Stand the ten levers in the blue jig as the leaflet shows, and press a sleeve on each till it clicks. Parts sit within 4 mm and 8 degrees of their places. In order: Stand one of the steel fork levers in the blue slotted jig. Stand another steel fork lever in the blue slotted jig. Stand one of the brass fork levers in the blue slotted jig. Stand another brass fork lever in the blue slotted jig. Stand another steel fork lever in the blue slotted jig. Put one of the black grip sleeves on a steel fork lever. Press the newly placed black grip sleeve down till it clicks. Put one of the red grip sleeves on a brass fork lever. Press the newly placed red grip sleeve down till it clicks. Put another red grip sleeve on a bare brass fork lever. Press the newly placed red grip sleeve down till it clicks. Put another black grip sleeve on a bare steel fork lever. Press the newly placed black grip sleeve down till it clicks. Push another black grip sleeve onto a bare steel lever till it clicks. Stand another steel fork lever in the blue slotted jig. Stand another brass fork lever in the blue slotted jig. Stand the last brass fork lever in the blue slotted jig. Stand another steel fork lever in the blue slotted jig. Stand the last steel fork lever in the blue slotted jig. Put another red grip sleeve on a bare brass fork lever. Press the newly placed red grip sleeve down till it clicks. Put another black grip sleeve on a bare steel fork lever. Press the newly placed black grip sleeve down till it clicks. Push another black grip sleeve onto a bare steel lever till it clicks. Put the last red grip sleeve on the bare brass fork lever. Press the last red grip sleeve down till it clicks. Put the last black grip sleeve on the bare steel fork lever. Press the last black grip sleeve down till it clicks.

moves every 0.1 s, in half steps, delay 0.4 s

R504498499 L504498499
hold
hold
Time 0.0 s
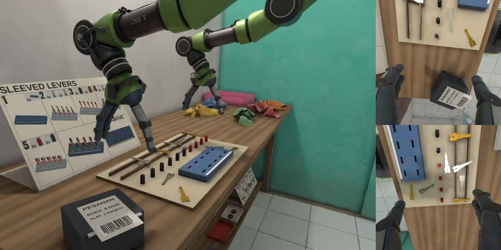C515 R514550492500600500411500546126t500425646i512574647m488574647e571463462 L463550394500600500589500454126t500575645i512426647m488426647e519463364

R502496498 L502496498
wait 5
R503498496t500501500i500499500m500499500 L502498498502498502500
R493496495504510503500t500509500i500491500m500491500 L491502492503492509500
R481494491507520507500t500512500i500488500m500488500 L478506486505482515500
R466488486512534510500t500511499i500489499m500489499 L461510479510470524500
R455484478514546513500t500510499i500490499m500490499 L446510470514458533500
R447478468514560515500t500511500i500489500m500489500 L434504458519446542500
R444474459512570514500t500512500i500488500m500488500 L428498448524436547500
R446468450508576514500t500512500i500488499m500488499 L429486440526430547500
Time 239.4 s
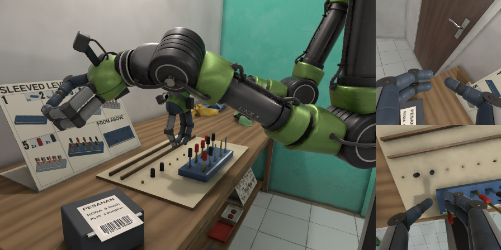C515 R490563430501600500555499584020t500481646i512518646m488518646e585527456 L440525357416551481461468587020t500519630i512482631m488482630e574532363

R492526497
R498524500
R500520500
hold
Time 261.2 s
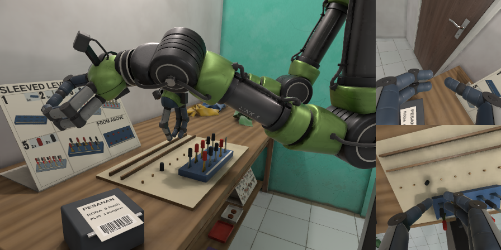C515 R487562439502600501557499582020t500481646i512518647m488518646e582526458 L440525357416551481461468587020t500519630i512482631m488482630e574532363

R500522500
hold
hold
hold
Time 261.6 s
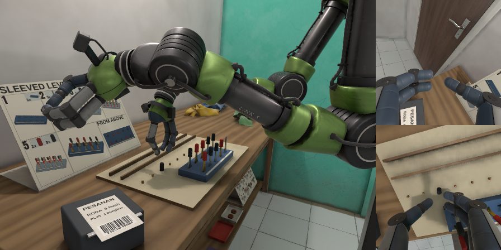C515 R480571435501600500559499581020t500481646i512518647m488518646e576524456 L440525357416551481461468587020t500519630i512482631m488482630e574532363

hold
R502514502
R502528502
R504538503
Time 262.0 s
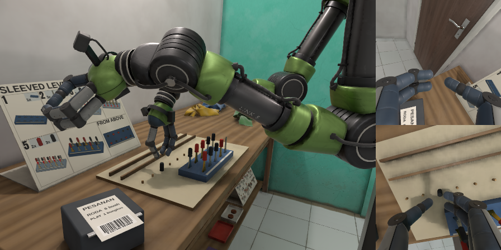C515 R480573435500600500559500581020t500481646i512518647m488518646e576524456 L440525357416551481461468587020t500519630i512482631m488482630e574532363

R504538503
R502532502
R502524500
R502516500
hold
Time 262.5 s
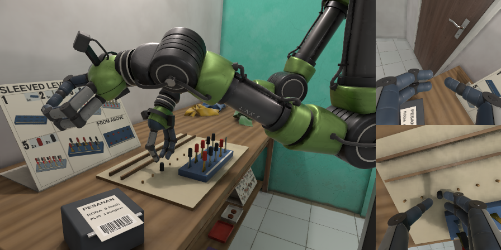C515 R480576435500600500559500581020t500481646i512518647m488518646e577524456 L440525357416551481461468587020t500519630i512482631m488482630e574532363

R502504500
hold
hold
hold
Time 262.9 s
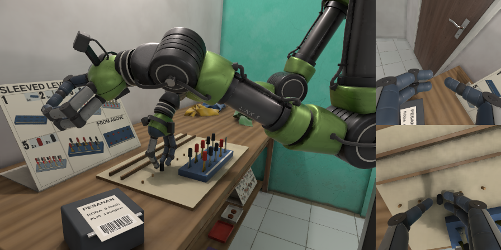C515 R480581435500600500559500581020t500481646i512518647m488518646e577524456 L440525357416551481461468587020t500519630i512482631m488482630e574532363

Rt500505500i500495500m500496500
hold
Rt500505500i500495500m500496500
Rt500505500i500495500m500496500
Rt500505500i500495500m500496500
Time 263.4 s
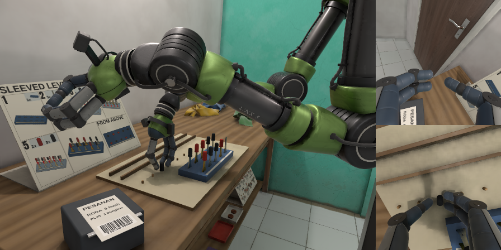C515 R480582435500600500559500581020t500481646i512518647m488518646e577524456 L440525357416551481461468587020t500519630i512482631m488482630e574532363

Rt500505500i500494500m500496500
Rt500506500i500494500m500495500
Rt500502499i500499499m500499500
Rt500504497i500498498m500497498
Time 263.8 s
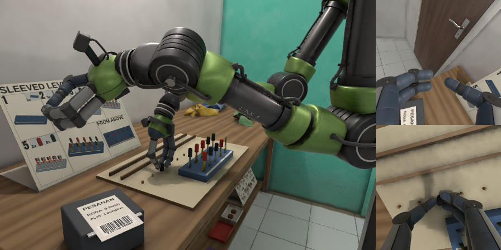C515 R480582435500600500559500581007t500488646i512511647m488513646e577524456 L440525357416551481461468587020t500519630i512482631m488482630e574532363

Rt500506497i500497498m500495498
R504496501
R504492501
R504482501t500502499i500499500
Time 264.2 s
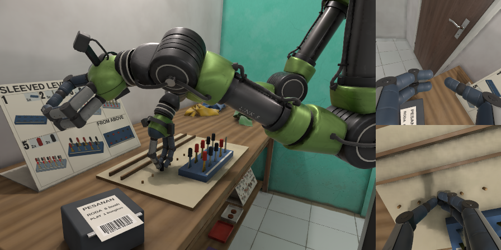C515 R480582435500600500559500581002t500490646i512508647m488512647e577524456 L440525357416551481461468587020t500519630i512482631m488482630e574532363

R504474503m500495498
R511460508
R521448518t500503499
R541432532
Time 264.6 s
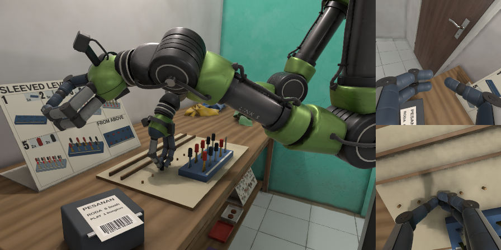C515 R480581435500600500559500581000t500492645i512507646m488512647e577524456 L440525357416551481461468587020t500519630i512482631m488482630e574532363

R564420550
R586416564t500504498
R602418575t500505498m500495498
R614426578i500498499m500494498
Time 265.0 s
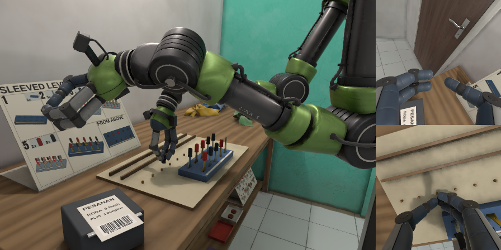C515 R482575437500600500559500581001t500491645i512507646m488511647e578524456 L440525357416551481461468587020t500519630i512482631m488482630e574532363

R622434577
R627442572
R632450569
R635462565
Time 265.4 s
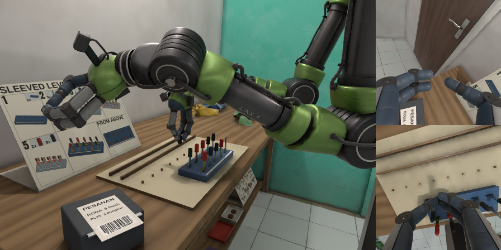C515 R496561447499600500559501581001t500492645i512507646m488511647e588528459 L440525357416551481461468587020t500519630i512482631m488482630e574532363

R633478563
R613492551
R579504535
R545510518
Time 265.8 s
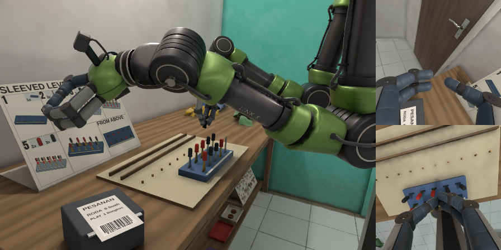C515 R516552459499600500559501581000t500492645i512507646m488511647e603532461 L440525357416551481461468587020t500519630i512482631m488482630e574532363

R523514508t500503499i500499500
R511514504i500500501m500495498
R506512501
R504508501i500499500
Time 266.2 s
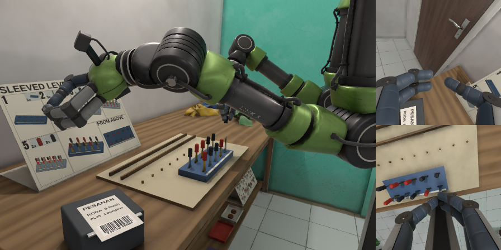C515 R533550467499600500559501581000t500492645i512507646m488511647e617533459 L440525357416551481461468587020t500519630i512482631m488482630e574532363

Rt500503499i500499499
hold
hold
R499512496
